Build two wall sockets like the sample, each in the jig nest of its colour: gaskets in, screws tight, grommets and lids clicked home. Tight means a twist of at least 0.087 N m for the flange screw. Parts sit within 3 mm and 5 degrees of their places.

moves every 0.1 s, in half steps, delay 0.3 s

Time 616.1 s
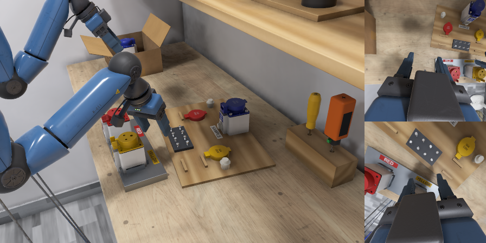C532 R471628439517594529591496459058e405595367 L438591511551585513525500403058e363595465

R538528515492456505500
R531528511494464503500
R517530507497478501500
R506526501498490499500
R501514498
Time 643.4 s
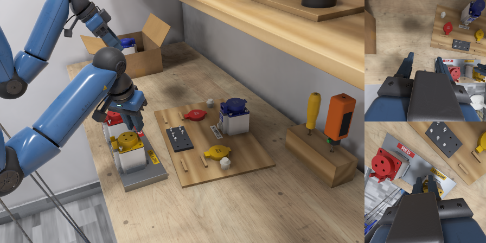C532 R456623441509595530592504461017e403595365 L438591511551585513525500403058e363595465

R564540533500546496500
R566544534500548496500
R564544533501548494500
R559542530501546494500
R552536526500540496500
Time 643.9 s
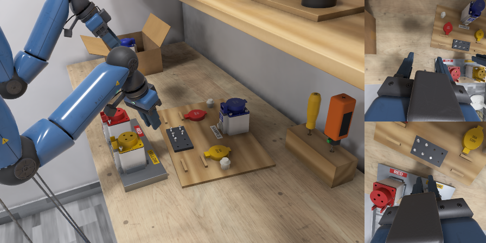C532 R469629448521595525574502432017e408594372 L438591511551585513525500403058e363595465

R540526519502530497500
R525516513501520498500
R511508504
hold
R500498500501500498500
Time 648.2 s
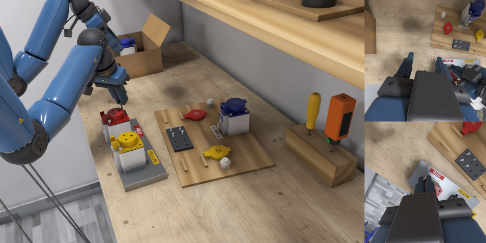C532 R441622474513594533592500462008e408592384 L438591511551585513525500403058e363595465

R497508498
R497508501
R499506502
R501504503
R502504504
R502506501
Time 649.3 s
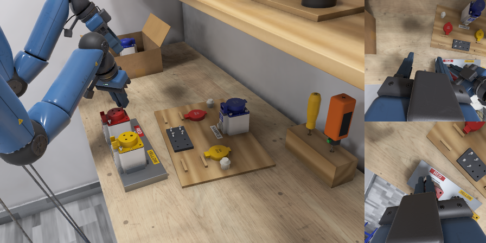C532 R441625475513594532592500461008e408592383 L438591511551585513525500403058e363595465

hold
R500500500501500498507 L500500500500500500460
L500500500500500500460
L500500500500500500460
L500500500500500500466
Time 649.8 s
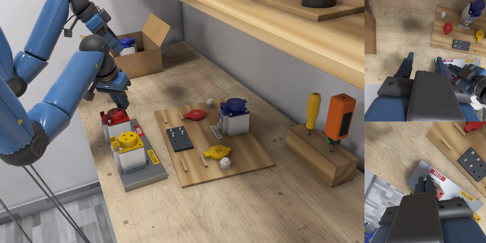C532 R441626475513594533592500461008e408592383 L438591511551585513525500403058e363595465

hold
hold
R500490500 L506506494502504501500
R501468498 L518522481502516504500
R506456485500502500500 L533542464502528508500
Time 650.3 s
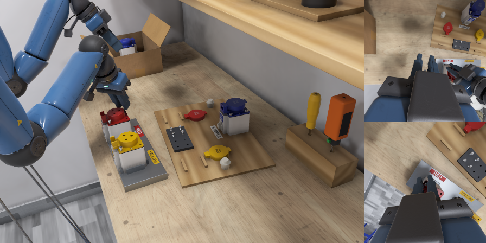C532 R441626475514593533592500461015e407592383 L438591511551585513525500403018e363595465

R521456461503508499500 L547560449503540511500
R534462434504512498500 L557572439504546514500
R544468417504516498500 L560576433504550514500
R549472408504518498500 L560576433505552512500
R551472405503520495500 L559576435505552512500
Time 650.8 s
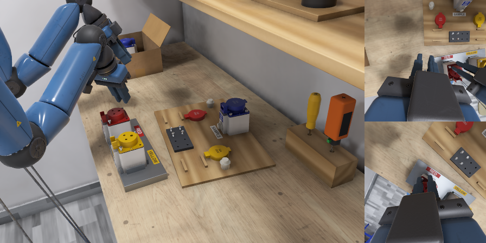C532 R444617469516593534591500458015e408593382 L446602502547588503501503400018e363595464

R551472405503520495500 L561578436505552515500
R550474407503520495500 L558578437505552515500
R550474407503520495500 L557576439504550514500
R550472404504520498500 L555572442503548511500
R550472404504518498500 L547560451503542511500
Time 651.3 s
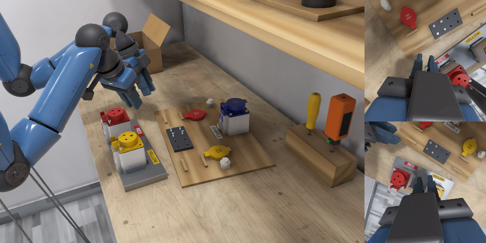C532 R458609444525591534582499443015e404595368 L463624484532594488453504412018e372594466

R551472405503518495500 L533542464502530508500
R551474405503520495500 L520526477502518504500
R550472404503520495500
R549472406503520495500 L500500500500502500500
R550472407503520495500
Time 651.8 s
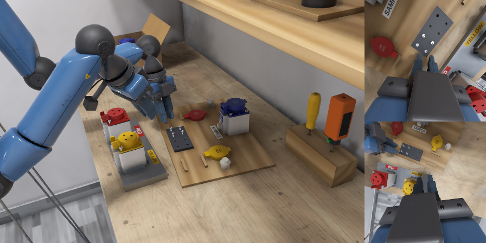C532 R472601418533588532571499429015e399595361 L475640471516597481424500435018e387590467

R550472407503520495500
R548474410502518497500
R542478425502514497500
R531484447502512497500
R519490467501508498500
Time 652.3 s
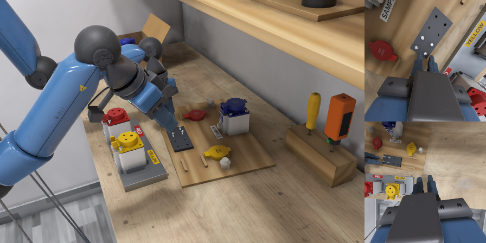C532 R485594392543586529557500418015e400595362 L476640471515597481422500437018e389590467

R506496485
hold
hold
hold
L501514498
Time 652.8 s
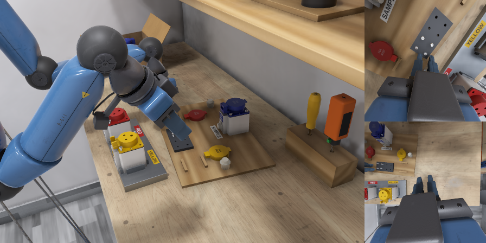C532 R491591382546585527551500414015e405595362 L476641471515597481423500437018e389590467

L499526497
L498528499
L498524499
L500514500
hold
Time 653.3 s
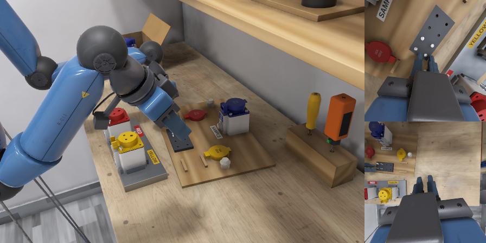C532 R491591382546585527551500414015e405595362 L476644470515597481423500437018e389590467

L500500500
hold
L500500500500500500490
hold
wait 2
L498496499
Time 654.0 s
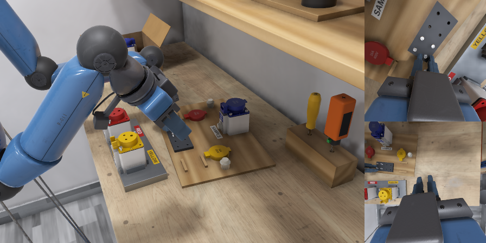C532 R491591382546585527551500414015e405595362 L476647470515597481423500437017e388590467

L500486500
L498476499500500500497
L490470489
L478470478
L462466462
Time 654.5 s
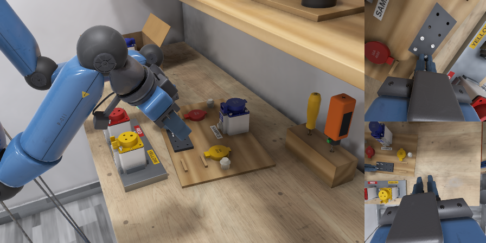C532 R491591382546585527551500414015e405595362 L476645470515597481423500437008e388590467

L449460449
L440454441
L437452437
L436454435
L436454435
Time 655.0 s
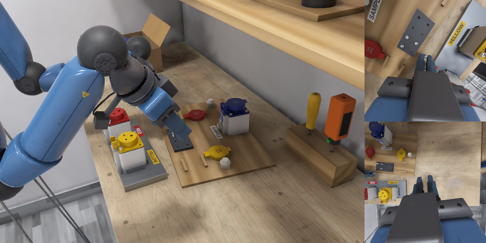C532 R491591382546585527551500414015e405595362 L467635461515597482423500437008e381592464

L438452436
L439454438
L443462443
L452476451499498502500
L472500469
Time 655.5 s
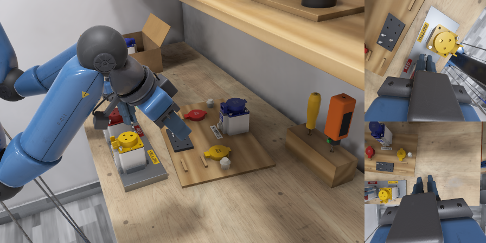C532 R491591382546585527551500414015e405595362 L449622443516597482423500437008e367595461

L487520487
L498518496
hold
hold
hold
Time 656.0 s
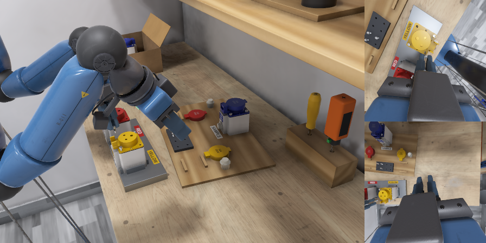C532 R490591382546585527551500414015e405595362 L441620434515597482423500436008e360595461

hold
hold
L499502502
L499506502
L499510502
L497510501
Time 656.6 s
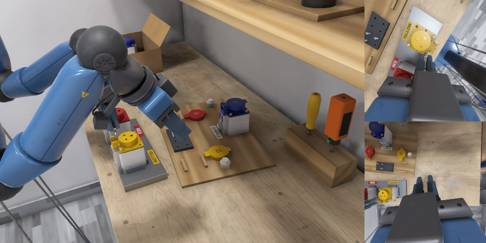C532 R490591382546585527551500414015e405595362 L441621434515597481423500436008e360595461

L497510501
L497510501
L499510502
L500508500
L501504498
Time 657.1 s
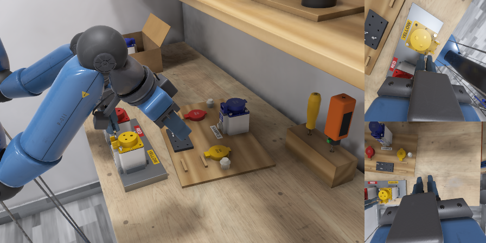C532 R490591382546585527551500414015e405595362 L440623435515597481423500436008e359595461

L502504497
L504504498
L500506500
L499510502
L499512502
